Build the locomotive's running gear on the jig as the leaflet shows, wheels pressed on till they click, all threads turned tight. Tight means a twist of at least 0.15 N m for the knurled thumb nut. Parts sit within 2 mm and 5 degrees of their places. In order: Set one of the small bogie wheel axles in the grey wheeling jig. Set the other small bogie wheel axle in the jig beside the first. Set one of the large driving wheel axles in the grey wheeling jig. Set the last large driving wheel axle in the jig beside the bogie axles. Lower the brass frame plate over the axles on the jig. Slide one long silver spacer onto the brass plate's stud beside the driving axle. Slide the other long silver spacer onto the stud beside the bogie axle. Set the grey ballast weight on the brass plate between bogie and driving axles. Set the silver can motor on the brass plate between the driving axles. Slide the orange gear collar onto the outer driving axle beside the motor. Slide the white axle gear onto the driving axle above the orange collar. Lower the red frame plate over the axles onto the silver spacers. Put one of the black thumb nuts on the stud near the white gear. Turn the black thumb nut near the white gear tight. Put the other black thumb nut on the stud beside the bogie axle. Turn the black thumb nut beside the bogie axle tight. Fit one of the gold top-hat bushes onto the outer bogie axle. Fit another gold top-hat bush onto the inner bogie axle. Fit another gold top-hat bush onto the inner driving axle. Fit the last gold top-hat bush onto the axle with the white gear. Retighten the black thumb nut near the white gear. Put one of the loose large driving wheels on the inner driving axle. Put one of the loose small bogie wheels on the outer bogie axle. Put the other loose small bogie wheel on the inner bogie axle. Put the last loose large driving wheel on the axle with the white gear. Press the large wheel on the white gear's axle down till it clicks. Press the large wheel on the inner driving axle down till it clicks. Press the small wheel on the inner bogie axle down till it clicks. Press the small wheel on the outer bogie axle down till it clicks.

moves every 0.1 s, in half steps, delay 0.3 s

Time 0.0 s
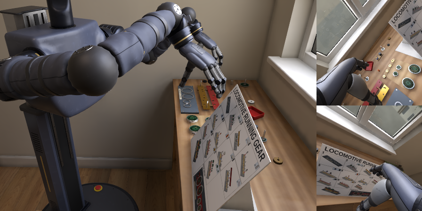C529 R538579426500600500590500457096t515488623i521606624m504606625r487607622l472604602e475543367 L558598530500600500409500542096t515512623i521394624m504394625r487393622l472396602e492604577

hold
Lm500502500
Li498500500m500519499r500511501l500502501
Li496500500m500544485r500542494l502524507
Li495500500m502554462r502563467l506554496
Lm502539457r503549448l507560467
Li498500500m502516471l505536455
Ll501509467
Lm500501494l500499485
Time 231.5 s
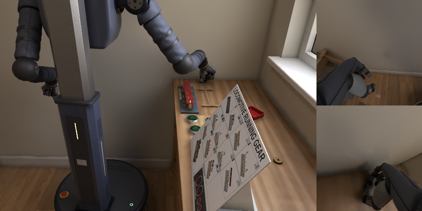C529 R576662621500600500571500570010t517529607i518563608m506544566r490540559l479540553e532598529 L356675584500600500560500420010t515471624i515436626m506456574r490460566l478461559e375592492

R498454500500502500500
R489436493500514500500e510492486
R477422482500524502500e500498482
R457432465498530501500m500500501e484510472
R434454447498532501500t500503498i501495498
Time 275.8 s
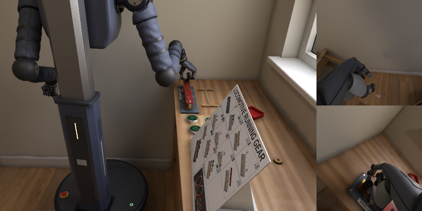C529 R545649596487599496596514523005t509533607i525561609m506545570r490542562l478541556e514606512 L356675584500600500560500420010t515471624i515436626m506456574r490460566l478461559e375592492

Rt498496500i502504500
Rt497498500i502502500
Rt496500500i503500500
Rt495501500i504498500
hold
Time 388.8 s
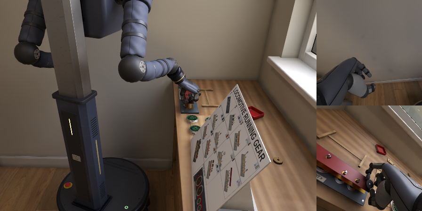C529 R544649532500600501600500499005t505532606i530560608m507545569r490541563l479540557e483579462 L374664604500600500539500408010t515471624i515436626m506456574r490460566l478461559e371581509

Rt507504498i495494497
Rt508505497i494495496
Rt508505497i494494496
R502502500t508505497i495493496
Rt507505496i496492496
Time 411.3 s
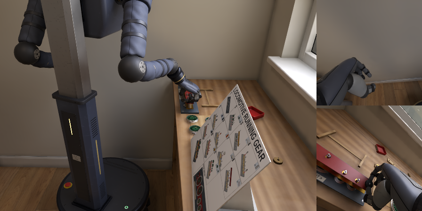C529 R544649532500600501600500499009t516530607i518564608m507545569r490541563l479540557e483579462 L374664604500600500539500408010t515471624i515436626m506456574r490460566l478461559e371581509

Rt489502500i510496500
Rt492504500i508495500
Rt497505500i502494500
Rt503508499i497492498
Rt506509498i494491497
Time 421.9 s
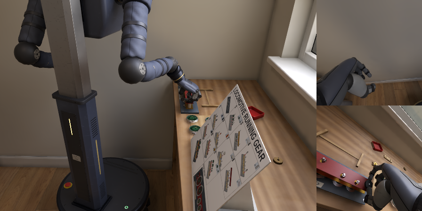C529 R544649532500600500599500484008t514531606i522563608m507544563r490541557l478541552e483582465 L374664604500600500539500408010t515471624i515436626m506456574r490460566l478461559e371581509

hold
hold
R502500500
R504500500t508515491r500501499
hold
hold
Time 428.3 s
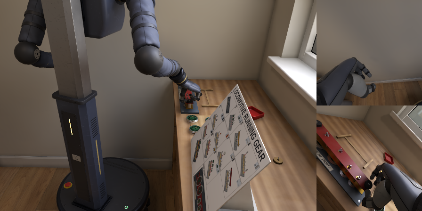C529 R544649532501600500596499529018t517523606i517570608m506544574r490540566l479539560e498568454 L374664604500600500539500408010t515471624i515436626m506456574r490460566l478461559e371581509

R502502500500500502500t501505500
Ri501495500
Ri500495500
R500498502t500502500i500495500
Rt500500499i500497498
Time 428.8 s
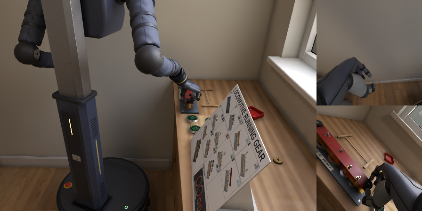C529 R544649532500600500596500529012t517527606i518565608m506544574r490540566l479539560e498568454 L374664604500600500539500408010t515471624i515436626m506456574r490460566l478461559e371581509

R500500500t501508496i502491494m500500498r500500498l500500498
Rt501515493i503485491m500500497r500500497l500500497
Rt502517492i504483490m500500497l501500497
Rt502518492i504481489m500500497r500500497l501501497
R500500500500512500500t502519491i504480489m500500497r500500497e490512506
R500500500500526500500i504480488m500500497r500500497l500500498
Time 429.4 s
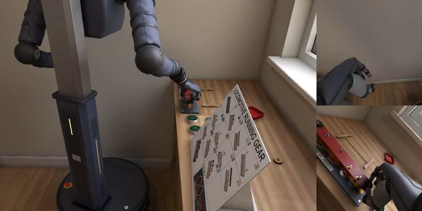C529 R544649532500600500596500529009t517529606i518563608m507544572r490540564l479539558e498567454 L374664604500600500539500408010t515471624i515436626m506456574r490460566l478461559e371581509

R500502500500530500500m500500497r500500497l500500498
R500502500500532500500
R500502500500532500500t504519490m500500497r500501497l500501498
R500502500500532500500e472532526
R500502500500532500500
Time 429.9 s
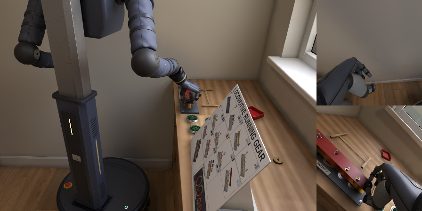C529 R544648532500600500599500515009t516529607i519563609m507544567r491540560l479539554e494572456 L374664604500600500539500408010t515471624i515436626m506456574r490460566l478461559e371581509

R500502500500530500500m500501498r499501499l500501499
R500502500500520500500
hold
R500502498t507519490r500502499l500501499
hold
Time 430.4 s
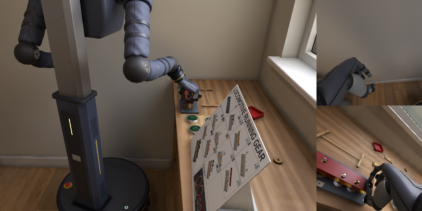C529 R544648532500600501599500487009t515529607i519563609m507544564r490541557l479541552e486580463 L374664604500600500539500408010t515471624i515436626m506456574r490460566l478461559e371581509

R500502498498500500500
R500504498498488500500
R500506498498476500500
R500506498500472500500
R500506500500472500500
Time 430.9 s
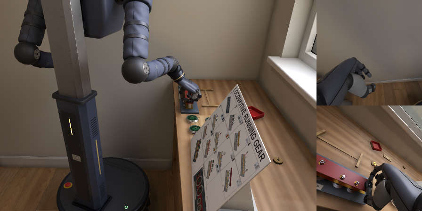C529 R544648532500600500599500484010t515529607i519563609m507545563r490543556l478542551e485581464 L374664604500600500539500408010t515471624i515436626m506456574r490460566l478461559e371581509

R498504500500482500500
hold
hold
hold
R500504500e510498500
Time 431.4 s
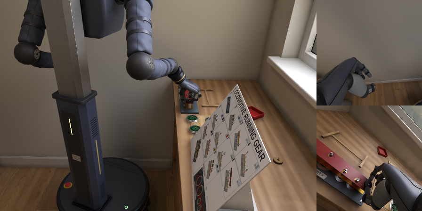C529 R544648532501600500600499506009t519530607i519563609m507545563r490543556l478542551e491575458 L374664604500600500539500408010t515471624i515436626m506456574r490460566l478461559e371581509

R502504500e510498500
Re504500502
hold
hold
R504504500
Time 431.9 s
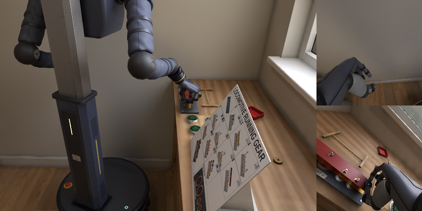C529 R544648532500600500600500507009t519530607i519563609m507545563r490543556l478542551e492574458 L374664604500600500539500408010t515471624i515436626m506456574r490460566l478461559e371581509

hold
R504504500
hold
hold
R500500500
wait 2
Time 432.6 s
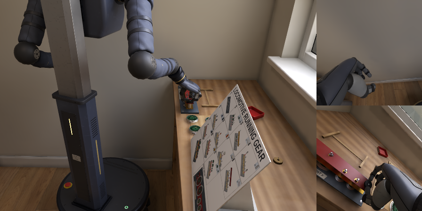C529 R544648532500600500600500507009t519530607i519563609m507545563r490543556l478542551e492574458 L374664604500600500539500408010t515471624i515436626m506456574r490460566l478461559e371581509

hold
R500500500
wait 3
Rt501514494i502485492
Rt500504498i500495498
Rt499499500i499501500
Rt499497500i499503500
Rt500496500i500504500
Rt500495500i500505500m500500501
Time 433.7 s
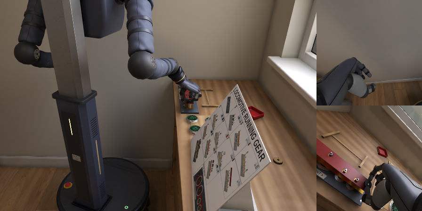C529 R544648532500600500600500507009t519529607i520563609m507545563r490543556l478542551e492574458 L374664604500600500539500408010t515471624i515436626m506456574r490460566l478461559e371581509

Rt499497500i499505499m500499505r500499502l500499501
Ri498504499m500499506r500498506l501498505
Rt498500500i498502499m500500506r500498504l501497505
Rm500500506r500498506l501498505
Rm500499505r500499505l500499504
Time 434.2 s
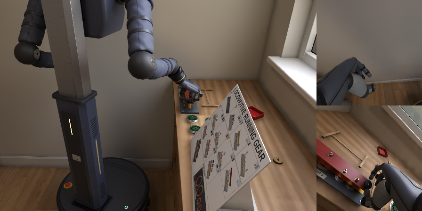C529 R544648532500600500600500506018t518524607i519569608m507544566r490543557l478541551e492574458 L374664604500600500539500408010t515471624i515436626m506456574r490460566l478461559e371581509

Rl500500503
Rr500500502
Rl500500501
Rr500500501
hold
Rm500500501
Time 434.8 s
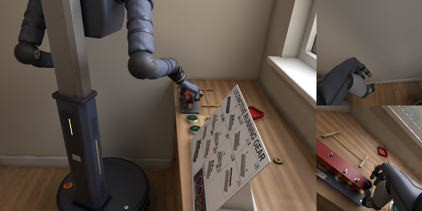C529 R544648532500600500600500506018t517524607i517570608m507543574r490540566l478539559e492574458 L374664604500600500539500408010t515471624i515436626m506456574r490460566l478461559e371581509

hold
R498500500
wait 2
R500498500
R502492500
R504482500
R502464500
R504452494
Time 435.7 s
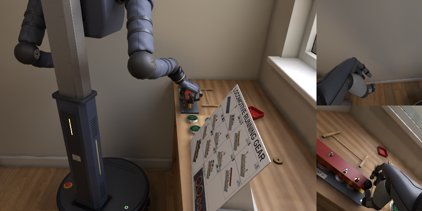C529 R544648532500600500600500506018t517524607i517570608m507543574r490540566l478539559e492574458 L374664604500600500539500408010t515471624i515436626m506456574r490460566l478461559e371581509

R524452472500506500500
R546464446498514500500e514460472
R560482428500516498500e506460474
R568496420500516496500e476482486
R568504418500516496500e452510502
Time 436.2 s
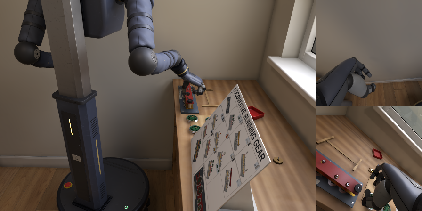C529 R548638527500600500600500503018t517524607i517570608m507543574r490540566l478539559e493569455 L374664604500600500539500408010t515471624i515436626m506456574r490460566l478461559e371581509

R568508418500516498500e450526516
R568514418498516498500e462534522
R566522420498516496500e488524516
R558538430500516496500
R548550444500516496500
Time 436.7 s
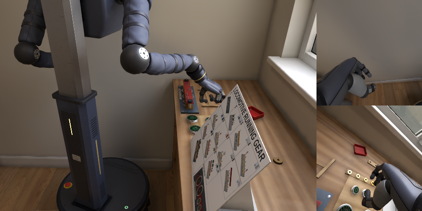C529 R566638505502600500599498488018t517524607i517570608m507543574r490540566l478539559e487567452 L374664604500600500539500408010t515471624i515436626m506456574r490460566l478461559e371581509

R526550468498512498500
R506540490498508498500
R498524500
hold
hold
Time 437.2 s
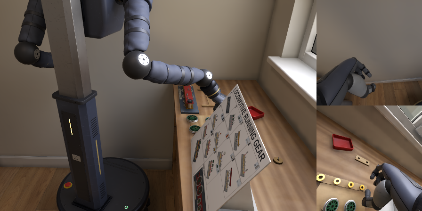C529 R578649491504600499597496476018t517524607i517571608m507543574r490540566l478539559e487573457 L374664604500600500539500408010t515471624i515436626m506456574r490460566l478461559e371581509

hold
R502506498t500502499i500498499
R504514498t501507498i501493498m500500498r500500498l501501499
R502526500502500500500t500503499i500497499m500500499r500500499l501500500
R500534500t501507498i501494498m500500498r500500498l500500498
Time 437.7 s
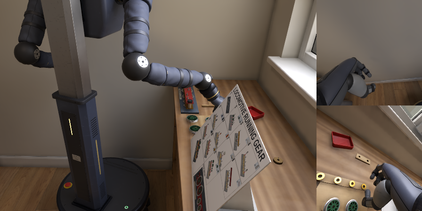C529 R578651491505600498597495474018t517524607i517570608m507543574r490540566l478539559e487576459 L374664604500600500539500408010t515471624i515436626m506456574r490460566l478461559e371581509

R500532500t500497501i500503501m500500501r500500501l500500501
R500522500i499503502
R500510500i499504502
hold
hold
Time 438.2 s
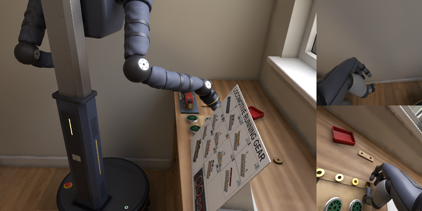C529 R579658491504600499597495474011t517529606i518566607m507543573r490540565l479539559e487579462 L374664604500600500539500408010t515471624i515436626m506456574r490460566l478461559e371581509

hold
Rt500505500i500495500
hold
Ri501495500
Ri501495500
Rt500501500i500495500
Rt500502500i500495500
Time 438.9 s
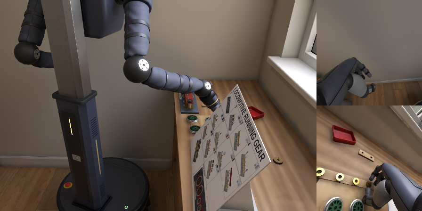C529 R579659491505600499597495474010t517529606i517565608m507543574r490540566l479539560e487579463 L374664604500600500539500408010t515471624i515436626m506456574r490460566l478461559e371581509

Rt500503500i500495500
Ri500499500
Rt501501498i501497498m500500499l500500499
Rt501503497i501496497m500500497r500500497l500500497
Rt501503498
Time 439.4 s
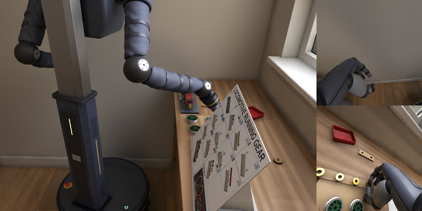C529 R579659491505600499597495474004t517531607i518559609m507543574r490540566l479539560e487579463 L374664604500600500539500408010t515471624i515436626m506456574r490460566l478461559e371581509

Rt500504499i501495498m500500497r500500497l501500497
Rm500500497r500500497l501501498
Rm500500497r500500497l501501498
Rt500504498m500500497r500500497l500500498
R500498500
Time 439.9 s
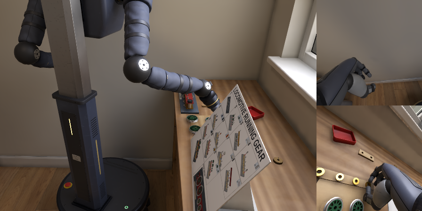C529 R579659491505600499597495474004t518532607i518559608m507543571r490540563l479539557e487579463 L374664604500600500539500408010t515471624i515436626m506456574r490460566l478461559e371581509

R500492500m500500497r500501498l500501498
R500484500
R500476500e502484486
R496458506500498500500m500501499r499501499e502476478
R488434516500494502500
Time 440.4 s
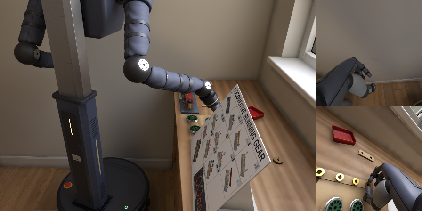C529 R579658491504600499597495474004t518532607i519559609m507543566r490540559l479540553e487579462 L374664604500600500539500408010t515471624i515436626m506456574r490460566l478461559e371581509

R474432536500490502500
R456452560500488502500
R444474576500490502500
R442490582500490502500e478518516
R442496584500490502500e486518516
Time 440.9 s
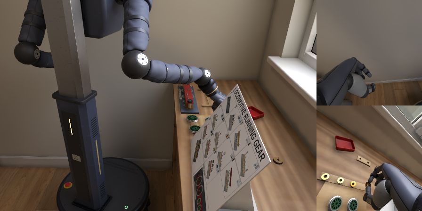C529 R576645494504600499598496478004t518532607i519559609m507544564r490542558l479541553e486573457 L374664604500600500539500408010t515471624i515436626m506456574r490460566l478461559e371581509

R440500584500490502500e504510508
R440500582502488502500e506512512
R442500582502488504500e506518516
R442502582500490504500e516520518
R444502578500490502500e514522524
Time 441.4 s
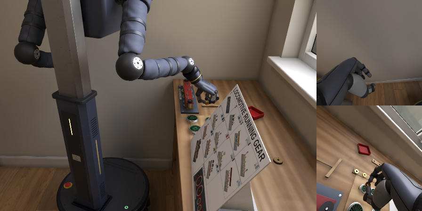C529 R560642516503600499599497488004t518532607i519559609m507544564r490542558l479541553e482576460 L374664604500600500539500408010t515471624i515436626m506456574r490460566l478461559e371581509

R452504562500492502500e500524526
R468504544500494502500
R482504526
R492502510502498502500
hold
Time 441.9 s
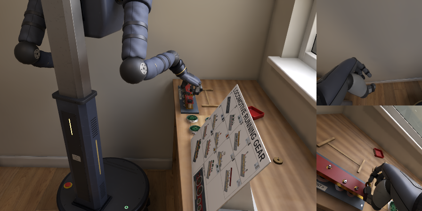C529 R545642537501600500600499497004t518532607i519559609m507544564r490542558l479541553e483582466 L374664604500600500539500408010t515471624i515436626m506456574r490460566l478461559e371581509

hold
hold
R502502500
R502506500
R502508500
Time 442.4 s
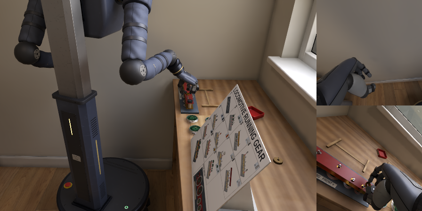C529 R542642540500600500600500499004t518532607i519559609m507544564r490542558l479541553e483584468 L374664604500600500539500408010t515471624i515436626m506456574r490460566l478461559e371581509

R500508500
R500510500
R500510500
R500510500e506500500
R500510500e514496496
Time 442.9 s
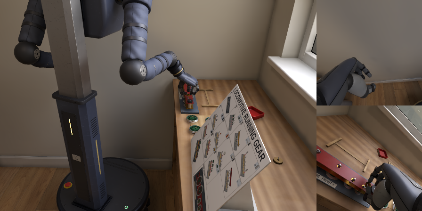C529 R543644540500600500600500499004t518532607i519559609m507544564r490542558l479541553e483584468 L374664604500600500539500408010t515471624i515436626m506456574r490460566l478461559e371581509

R500510498e514496496
R498510498e506500498
R498508500e500502502
R500498500
R500498500
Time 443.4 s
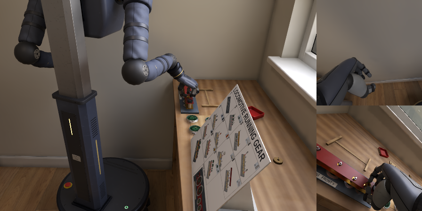C529 R543647540500600500600500499004t518532607i519559609m507544564r490542558l479541553e485584467 L374664604500600500539500408010t515471624i515436626m506456574r490460566l478461559e371581509

hold
hold
hold
hold
hold
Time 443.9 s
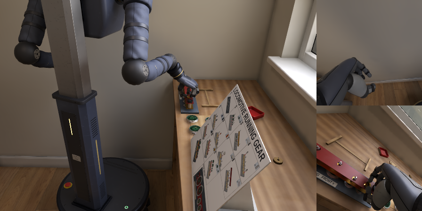C529 R543647540500600500600500499004t517532607i519559609m507544564r490542558l479541553e485584467 L374664604500600500539500408010t515471624i515436626m506456574r490460566l478461559e371581509

R500500502498500496500
R498500500496500494500
R496500500496500494500
R496500500498500494500
R498502500
R500506500
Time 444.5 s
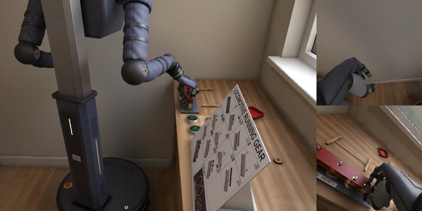C529 R543647540502600499600498499004t517532607i519559609m507544564r490542558l479541553e484584468 L374664604500600500539500408010t515471624i515436626m506456574r490460566l478461559e371581509

R500508500
R500506500
R500506500
R500506500
Rt501502498i500496498m500500501
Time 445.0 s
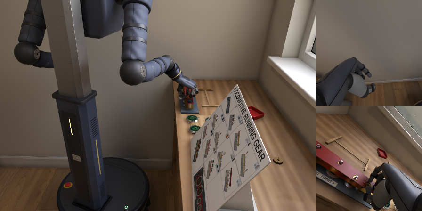C529 R542648540505600498600495499004t517532607i519559609m507544564r490542558l479541553e483585469 L374664604500600500539500408010t515471624i515436626m506456574r490460566l478461559e371581509

R500500500t501503498i500495498
hold
Rr500500501
hold
hold
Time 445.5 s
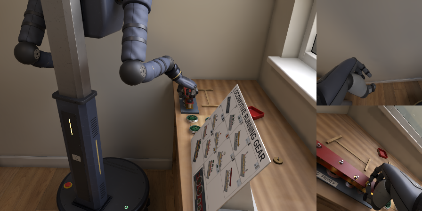C529 R542649541505600498600495499004t518532607i518559609m507544565r490542558l479541553e483585469 L374664604500600500539500408010t515471624i515436626m506456574r490460566l478461559e371581509

hold
R500500498t500503498
R498500500502500500500i501495497r500501500e508496494
Re512494492
R498500502502500500500
Rr500500499
R498500502
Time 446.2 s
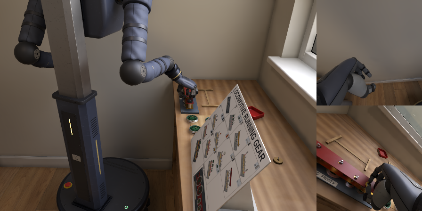C529 R542649541505600499600495499004t518532607i518559609m507544565r490542559l479541553e483584468 L374664604500600500539500408010t515471624i515436626m506456574r490460566l478461559e371581509

R498502502i501494497
R500504502m500500499
hold
R498504500
hold
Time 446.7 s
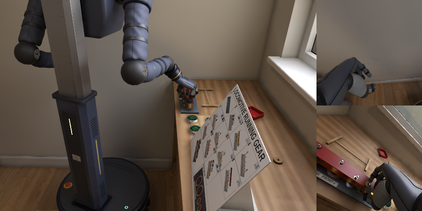C529 R542649541505600499600495499004t518532607i518559608m507544565r490542558l479541552e484584468 L374664604500600500539500408010t515471624i515436626m506456574r490460566l478461559e371581509

hold
R500500500
hold
hold
hold
Ri501496498
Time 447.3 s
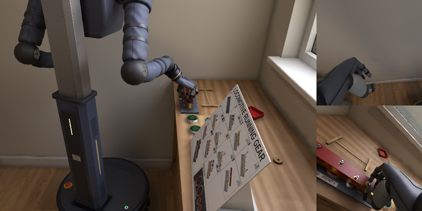C529 R542649541505600500600495499004t518532607i518559608m507544564r490542558l479541552e484584468 L374664604500600500539500408010t515471624i515436626m506456574r490460566l478461559e371581509

Rt500501499i500498499
Rt500499500i500501500
Rt500497500i500502500
Rt500496501i500504500
Rt500495500i499506500m500500501
Ri499506500m500499505r500499504l500500502
